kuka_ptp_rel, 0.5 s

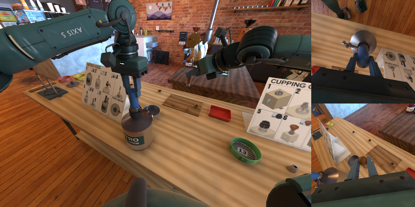R joints 136 65 -117 122 -102 50 45, 509 -219 311, 76 28 -58, 34 -94 0, 22. L joints 109 16 -83 84 -72 103 -145, 445 23 279, 0 -1 -100, 60 80 -1, 33. Torso joints 380. Base. Head -8 37. Camera 115 -12 472, 79 -11 -60, -14 -99 0

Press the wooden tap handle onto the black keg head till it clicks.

R: PTP_REL {A1 0.03, A2 0.12, A3 -0.01, A4 0.07, A5 0.00, A6 0.00, A7 -0.05}
R: GRIP(9.8)
L: PTP_REL {A1 0.03, A2 -0.22, A3 -0.12, A4 -0.47, A5 0.31, A6 0.27, A7 0.05}
L: GRIP(50.0)
